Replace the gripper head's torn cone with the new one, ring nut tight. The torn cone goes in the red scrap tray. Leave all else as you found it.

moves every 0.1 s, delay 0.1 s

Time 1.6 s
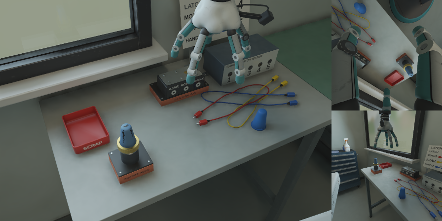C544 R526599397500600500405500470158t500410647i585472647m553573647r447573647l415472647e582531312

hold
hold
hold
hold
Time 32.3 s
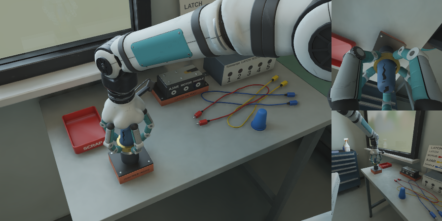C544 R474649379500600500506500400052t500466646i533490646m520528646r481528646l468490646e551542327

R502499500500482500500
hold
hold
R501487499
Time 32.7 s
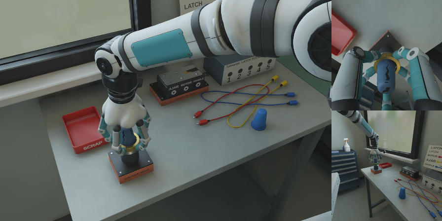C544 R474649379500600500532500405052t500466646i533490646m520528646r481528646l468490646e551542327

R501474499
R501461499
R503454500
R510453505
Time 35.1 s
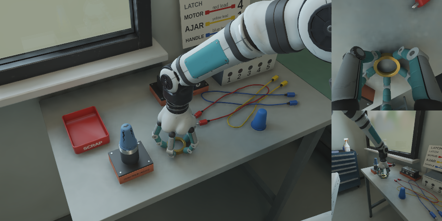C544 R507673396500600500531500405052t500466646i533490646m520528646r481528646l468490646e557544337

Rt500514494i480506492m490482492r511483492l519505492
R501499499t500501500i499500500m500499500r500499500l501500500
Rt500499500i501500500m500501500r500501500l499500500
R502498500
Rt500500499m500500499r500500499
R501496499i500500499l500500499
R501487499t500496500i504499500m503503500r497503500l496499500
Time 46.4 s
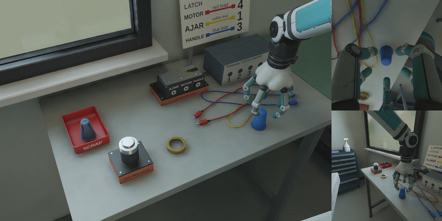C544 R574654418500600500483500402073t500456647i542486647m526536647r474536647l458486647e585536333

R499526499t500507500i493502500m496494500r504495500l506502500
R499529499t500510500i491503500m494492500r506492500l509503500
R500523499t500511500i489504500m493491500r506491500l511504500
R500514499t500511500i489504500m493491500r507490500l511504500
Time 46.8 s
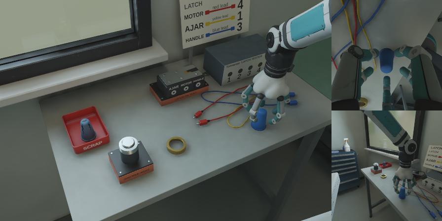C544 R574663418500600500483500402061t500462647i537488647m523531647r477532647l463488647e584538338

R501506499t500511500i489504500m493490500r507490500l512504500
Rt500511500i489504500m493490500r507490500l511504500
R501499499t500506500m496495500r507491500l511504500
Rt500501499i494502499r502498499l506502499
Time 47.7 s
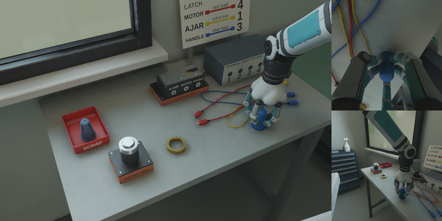C544 R574667418500600500483500402029t500478647i521493647m514519647r487519647l478493647e583539340

R501476499
R500463499i479506488
R500454499
R496449498
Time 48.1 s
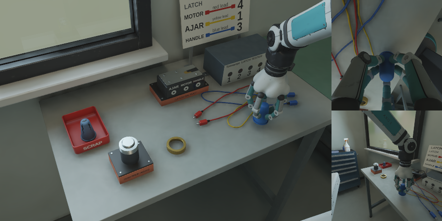C544 R574658418500600500483500402029t500478647i521494646m513519647r487518647l478493647e584536334

R490450495
R477459490
R465470485
R457483482
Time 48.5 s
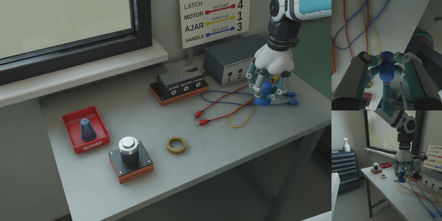C544 R568637415500600500483500402029t500478647i521494646m513519647r487518647l478493647e584533324

R453494481
R452499480
R452500480
R452499479
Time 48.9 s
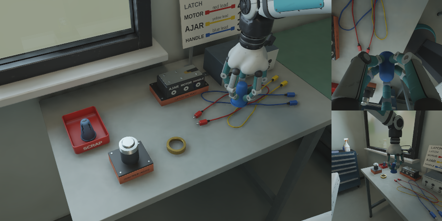C544 R548633408501600500483500402029t500478647i521494646m513519647r487518647l478493647e581532319

R452499479
R452499480
R453499480
R453499480
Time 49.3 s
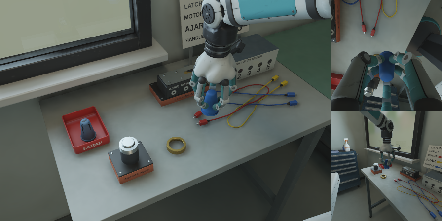C544 R526633399501600500483500402029t500478647i521494646m513519647r487518647l478493647e577532319

R452499480
R452499480
R453499480
R453499480
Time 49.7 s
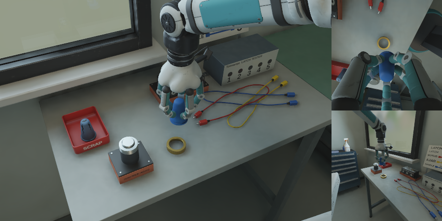C544 R505633391501600500483500402029t500478647i521494646m513519647r487518647l478493647e570534321

R453499480
R454501480
R458503482
R469509486
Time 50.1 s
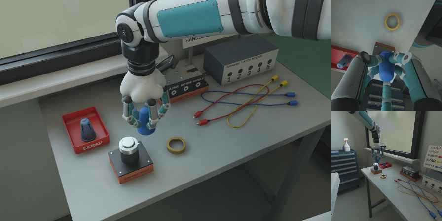C544 R484634383501600500483500402029t500478647i521494646m513519647r487518647l478493647e560537323

R482513491l521508487
R493510496
hold
hold
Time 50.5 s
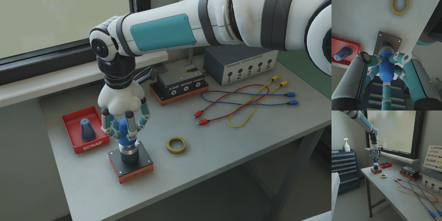C544 R474638379501600500483500402029t500478647i521494646m514519647r487518647l478493647e553540325

R502498499500500501500
hold
R501499500
R501503500
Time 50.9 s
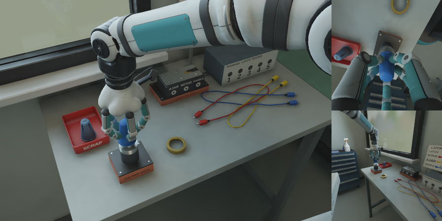C544 R474638378500600500483500402029t500478647i521494646m514519647r487518647l479493647e554540325

R502506500
R502507500
R502506500
R502506499
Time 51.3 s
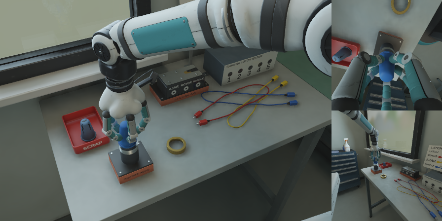C544 R474641379500600500483500402029t500478647i521494646m514519647r487518647l479493647e553541325

R501505499
R501503499
hold
hold
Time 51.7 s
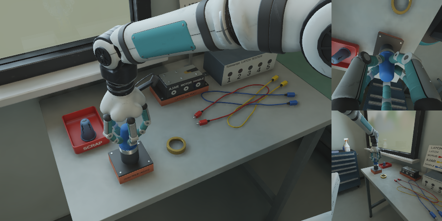C544 R474643379500600500483500402030t500477647i522493647m514519647r486519647l478493647e553541326

R501500499t500508496i489503495m493490494r507490494l511504494
Rt500499500i499500500m500499500r500499500l501500500
R501499499i501500500m500501500r500501500l499500500
hold
R501498500t500500499i500500499m500501499r500500499l500500499
R501496500t500499500i501500500r499501500l499500500
R501487499t500495500i504499500m503504500r497504500l496499500
R502475499t500491500i508497500m505506500r495507500l492498500
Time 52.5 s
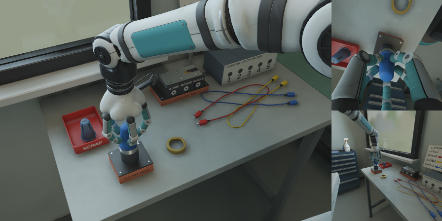C544 R474642379500600500483500402034t500476647i524493647m515521647r485521647l476492647e553541326

R506464501t500490500i510496500m506508500r494508500l491497500
R513461505t500490500i511496500m506508500r494508500l490496500
R527470513t500490500i511496500m506509500r494508500l490496500
R540483520t500489500i511497500m506509500r493509500l489496500
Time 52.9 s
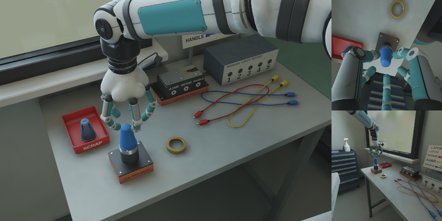C544 R478628381499600500483500401057t500464647i534489647m521529647r479529647l466489647e557538323

R546495524t500489500i511496500m507509500r493509500l489496500
R546503523t500489500i511496500m507509500r493510500l488496500
R542516521t500492500i508497500m505507500
R536529517
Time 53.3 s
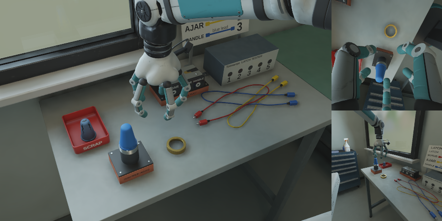C544 R497627391499600500483500402084t500450647i547484647m529540647r471540647l453484647e566535322

R525541512
R516547507
R509550503
R504548501
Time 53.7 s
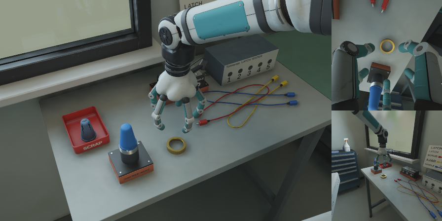C544 R506646395500600500483499402090t500447647i550483647m531543647r469543647l450483647e567536326

R502542499
R501533499
R501518499
R501505499
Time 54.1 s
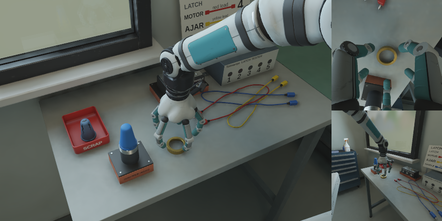C544 R507663396500600500483500402090t500447647i550483647m531543647r469543647l450483647e561540332

hold
hold
hold
hold
R502509500t500504500i497501500m498497500r502497500l504501500
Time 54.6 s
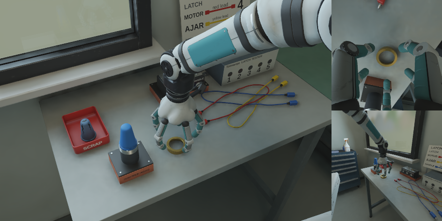C544 R507663395500600500483500402090t500447647i550483647m531543647r469543647l450483647e561540333

R503519500t500507500i493502500m496494500r504494500l507502500
R502522500t500510500i490503500m494492500r506491500l510503500
R502517500t500511500i489504500m493491500r507490500l511504500
R502510500t500511500i489504500m493490500r507490500l511504500
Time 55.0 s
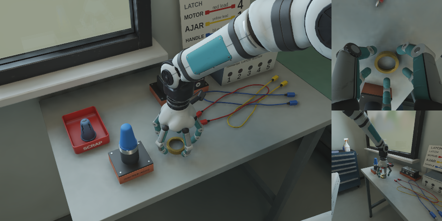C544 R507671396500600500483500402074t500455647i543486647m527537647r474536647l457486647e559542336

Rt500511500i489504500m493490500r507491500l511504500
R501500499t500505498i494502498m496495498r504495498l506502498
Rt500511495i484505493m490487493r510486493l516505493
Rt500519491i474508487m484478486r517477486l527509486
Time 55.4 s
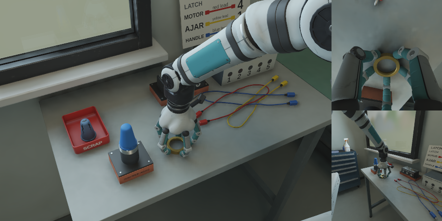C544 R507673396500600500483500402055t500464647i534489647m521529647r479529647l466489647e558543337

Rt500525488i468510482m479472481r521471481l533511481
Rt500526488i467511481m479472481r521470480l534512480
Rt500526487l534512480
Rr521470480
Ri467510481
hold
R502498500
hold
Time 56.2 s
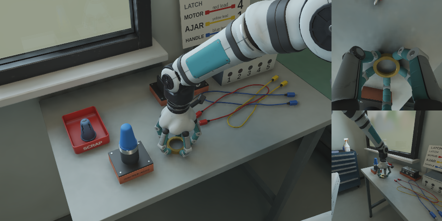C544 R507673396500600500483500402052t500466646i532490645m520527645r480528646l467489646e558543337

hold
hold
R501487499
R501474499
